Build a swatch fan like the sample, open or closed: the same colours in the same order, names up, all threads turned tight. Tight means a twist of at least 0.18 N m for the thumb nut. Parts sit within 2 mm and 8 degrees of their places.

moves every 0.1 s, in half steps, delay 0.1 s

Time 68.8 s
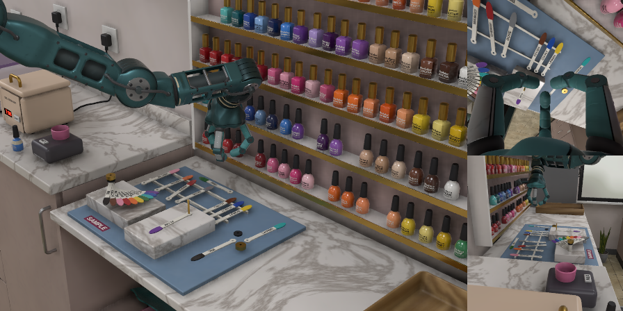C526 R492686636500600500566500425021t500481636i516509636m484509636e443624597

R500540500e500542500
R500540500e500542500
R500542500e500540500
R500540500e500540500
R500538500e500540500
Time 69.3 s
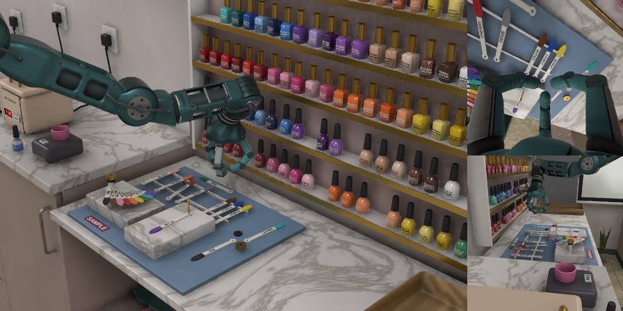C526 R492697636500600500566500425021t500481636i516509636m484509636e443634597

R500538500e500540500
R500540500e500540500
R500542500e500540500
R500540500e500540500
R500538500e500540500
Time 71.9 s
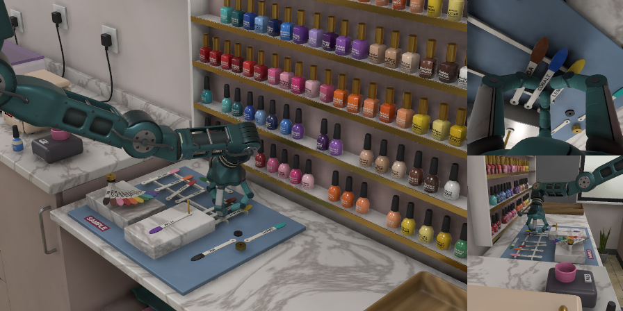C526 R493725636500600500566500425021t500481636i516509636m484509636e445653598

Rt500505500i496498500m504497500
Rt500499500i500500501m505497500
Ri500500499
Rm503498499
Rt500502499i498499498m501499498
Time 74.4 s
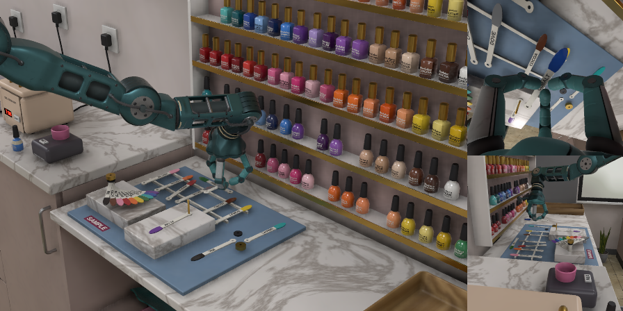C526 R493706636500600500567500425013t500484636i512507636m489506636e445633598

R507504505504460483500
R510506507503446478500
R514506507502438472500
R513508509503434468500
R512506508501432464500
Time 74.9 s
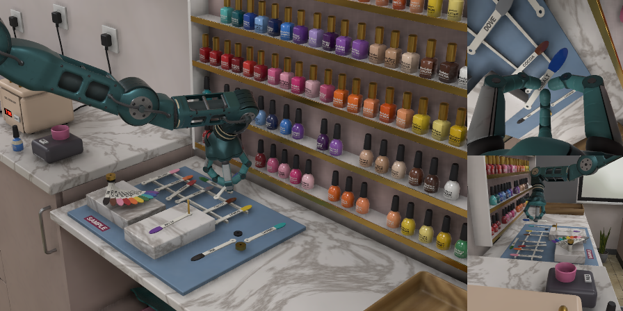C526 R495707637516599506589488457013t500484636i512507636m489506636e443635600

R504504505499432460500
R499500502496434456500
R490494498495438455500
R482488495490438454500
R479486492484438457500
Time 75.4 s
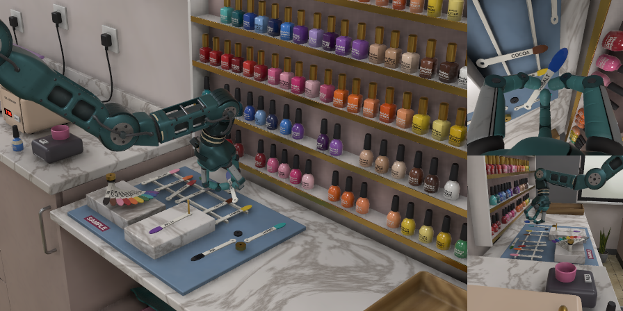C526 R497707639542588522589455512013t500484636i512507636m489506636e430651598

R479486492479436461500
R479486492473436465500
R473488493470436470500
R467486492464436475500
R462486488460436480500
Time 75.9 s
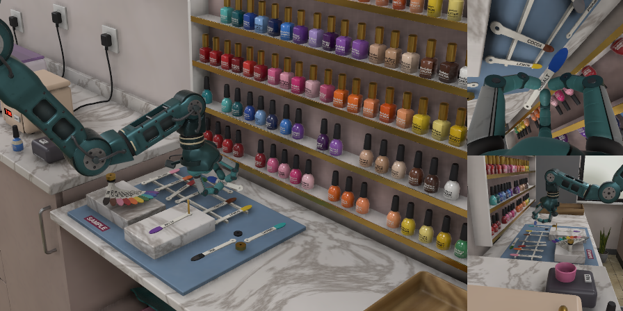C526 R491703637553578534549439563013t500484636i512507636m489506636e415663594

R454486483458436488500
R447488478457436492500
R444488476458436498500
R440490471456436504500
R437492464455436508500
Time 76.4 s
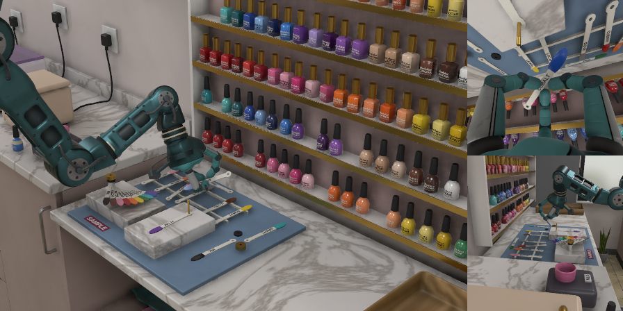C526 R479700632543584532497466594013t500484636i512507636m489506636e405668592

R436496458456436514500
R438502450457438519500
R441508445460442523500
R452516447464448524500
R465520456470456523500
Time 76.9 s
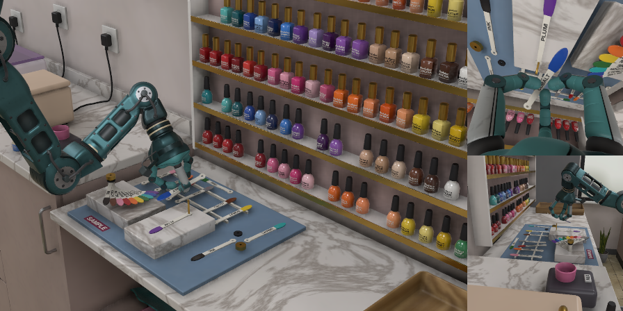C526 R463700620517597515448496585012t500484636i512507636m489506636e398671588

R480522469476468520500
R491522482484478516500
R497514491492488509500
hold
hold
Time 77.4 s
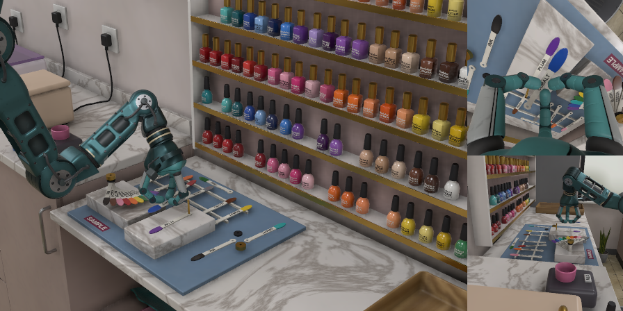C526 R457705613500600499428501569012t500484636i512507636m489506636e397672587

hold
R501502496
R502506490
R505508486
R504508488
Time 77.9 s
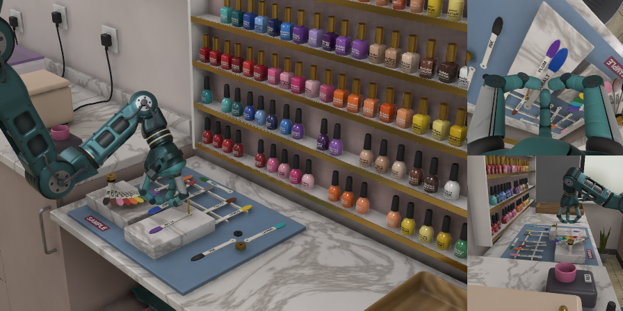C526 R457705611500600499427501569012t500484636i512507636m489506636e397672586

R502506494
R499506497
hold
hold
hold
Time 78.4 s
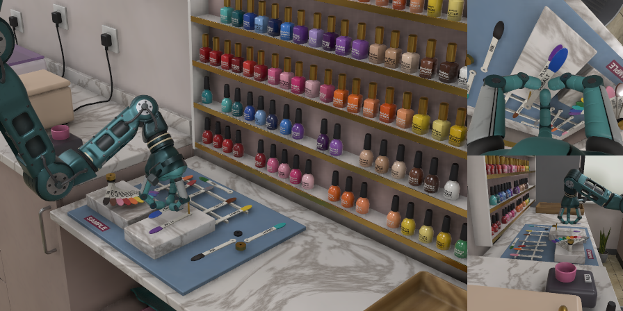C526 R457707610500600499427501569012t500484636i512507636m489506636e396672585

R501500498
hold
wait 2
R502502501
R502504501
R500504500
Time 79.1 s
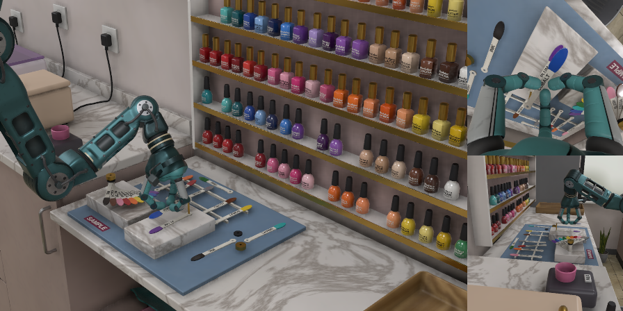C526 R458707610500600499427501569012t500484637i512507636m489506636e396672585

R500504500
hold
R500502500
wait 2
R499510502498500499500
R499520502498502496500
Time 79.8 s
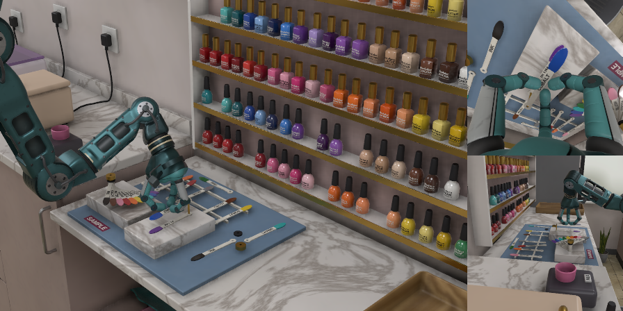C526 R458708610500600499427501569012t500484637i512507636m489506636e396672585

R499526502496504495500
R499526502496504495500
R498524503495502497500
R499522502495502497500
R499518502498502496500
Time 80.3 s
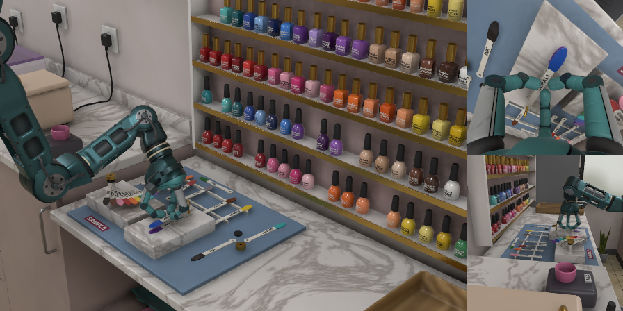C526 R458714610503600495429505570012t500484637i512507636m489506636e394673584

R499514502498502496500
R499508502t500501499i501500500m499501500
R500504500t500499500i503501501m496502501
Rt500498500i504502501m495503501
Rt500497500
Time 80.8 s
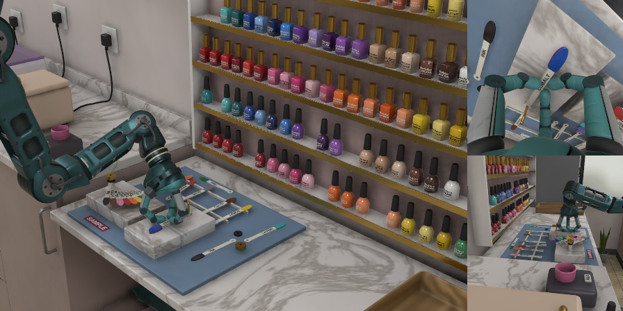C526 R457717610505600493430509571014t500484636i513507636m488507636e393673584

Rt500498500
hold
hold
R500484500
R499470502501500498500
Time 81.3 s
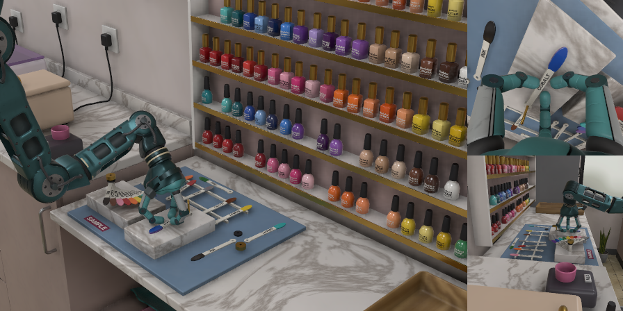C526 R457717610505600493430508571021t500481636i516509637m484509637e393673584

R496456502509494487500
R498452503518490471500
R522450503527490453500
R557452503533494445500
R591454502531500451500
